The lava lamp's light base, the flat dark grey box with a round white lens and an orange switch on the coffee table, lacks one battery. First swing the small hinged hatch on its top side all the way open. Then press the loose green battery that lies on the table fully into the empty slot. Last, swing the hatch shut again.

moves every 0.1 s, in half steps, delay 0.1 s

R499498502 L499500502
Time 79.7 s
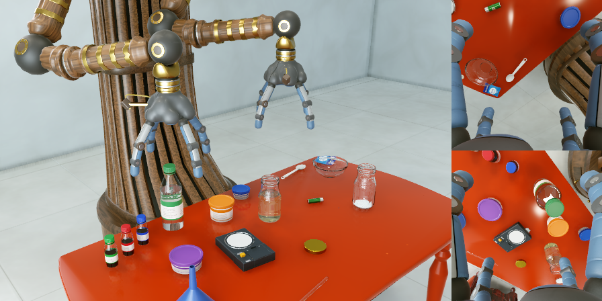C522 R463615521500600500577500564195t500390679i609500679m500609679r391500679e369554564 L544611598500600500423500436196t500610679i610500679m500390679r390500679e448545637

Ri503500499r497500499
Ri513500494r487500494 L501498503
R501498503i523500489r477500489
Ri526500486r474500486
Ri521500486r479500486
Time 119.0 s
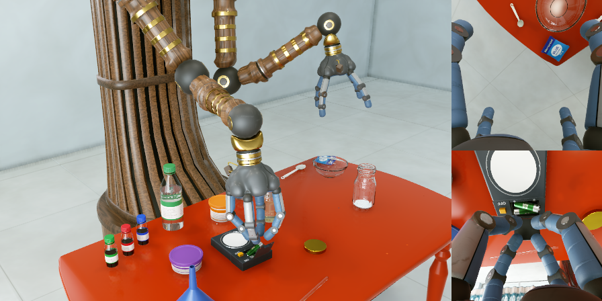C522 R517654493511598482596485477027t500477679i523500679m500523679r477500679e471580602 L602616649521597492425511435196t500610679i610500679m500390679r390500679e498599672

R523514533502490501500t500505500i494500500m500495500r506500500e503500510
R521516532504492502500t500505500i494500500m500495500r506500500
R521516528504492502500t500505500i494500500m500495500r506500500
R516518524502492501500t500505500i495500500m500494500r506500500
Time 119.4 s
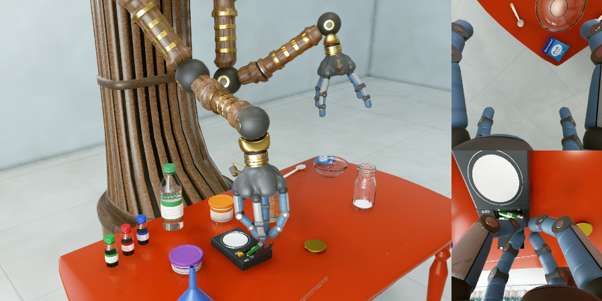C522 R522658500511598485598487483014t500484679i516500679m500518679r483500680e471580605 L602616649521597492425511435196t500610679i610500679m500390679r390500679e498599672

R507522514t500503498i494500497m500495497r506500497
R500524504t500511494i483500490m500483491r517500490
R496516498t500501500i499500500m500498500r501500500
R493508497i501500501r499500501
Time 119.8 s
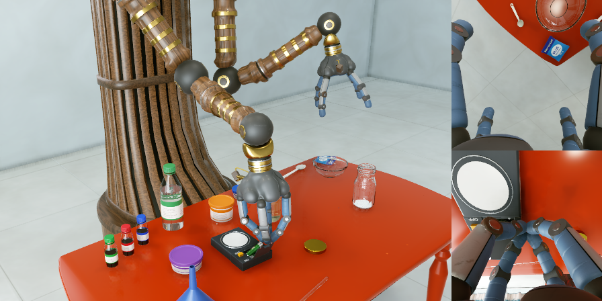C522 R524663503510598486598488486003t500489678i510500678m500511677r490500678e470581605 L602616649521597492425511435196t500610679i610500679m500390679r390500679e498599672

R493502497500500500500
R491502496
R491502496
R490502498
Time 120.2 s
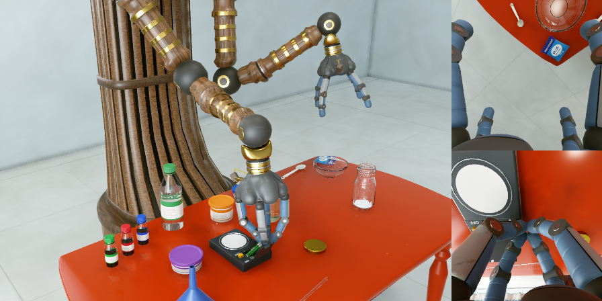C522 R523663502510598486598488485005t500488678i512501679m500513680r487500679e470581605 L602616649521597492425511435196t500610679i610500679m500390679r390500679e498599672

R490502498t500500501
R492502499
R494502500
R496500500
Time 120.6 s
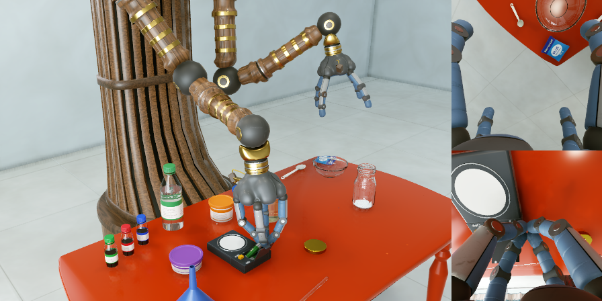C522 R522663501511598486598487485005t500489679i513501679m500513680r487501679e469581605 L602616649521597492425511435196t500610679i610500679m500390679r390500679e498599672

R496486500
R495472496t500499500
R488466482e515490491
R477468467e515488480
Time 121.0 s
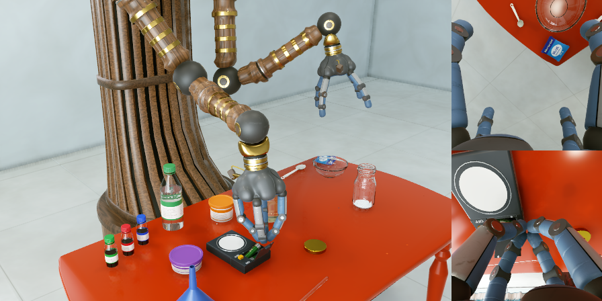C522 R521659500510598486598487486006t500488679i513500679m500513680r487500679e469581605 L602616649521597492425511435196t500610679i610500679m500390679r390500679e498599672

R473474465e510490476
R477480471
R489488485
R495496496
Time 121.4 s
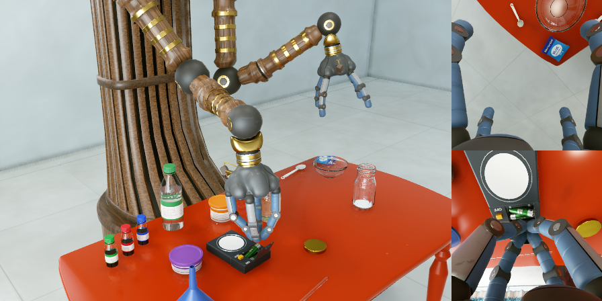C522 R516654494510598486598487486006t500487679i513500679m500513680r487500679e471579601 L602616649521597492425511435196t500610679i610500679m500390679r390500679e498599672

hold
hold
hold
hold
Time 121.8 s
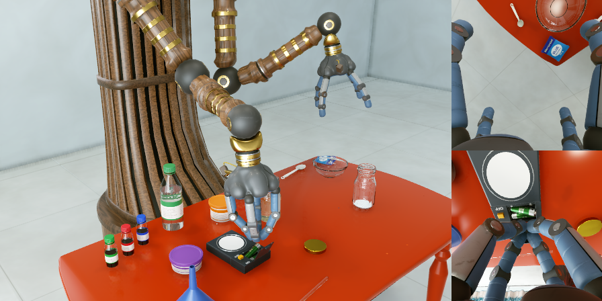C522 R516654494510598486598488486006t500487679i513500679m500513680r487500679e471579601 L602616649521597492425511435196t500610679i610500679m500390679r390500679e498599672

hold
hold
R498506499498492499500t500502500i497500500m500497500r502500500
R499516502497486497500t500506500i494500500m500494500r506500500
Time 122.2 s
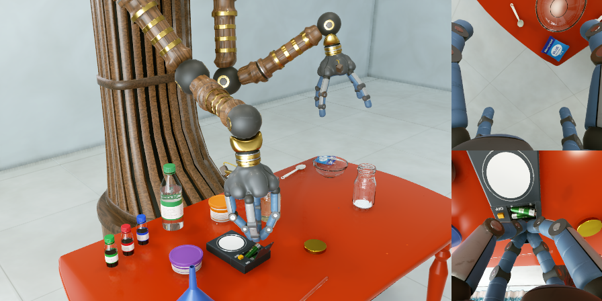C522 R516654494511598486598487486006t500487679i513500679m500513680r487500679e471579601 L602616649521597492425511435196t500610679i610500679m500390679r390500679e498599672

R499520502497482497500m500493499
R499518502497482497500t500504498i495500497m500494497r505500497
R497516501499488497500t500507496i490500495m500489495r510500495
R499512502t500508496i490500495
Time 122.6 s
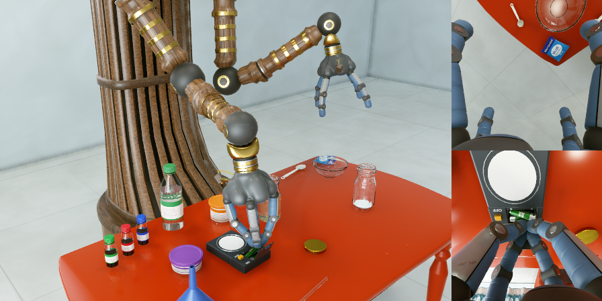C522 R516659494514598486599485500003t500489680i511500681m500512681r489500680e467582600 L602616649521597492425511435196t500610679i610500679m500390679r390500679e498599672

R498510499498498499500
R496510500m500490495
R496512500t500507496r509499495
R496512500i492500496m500491495
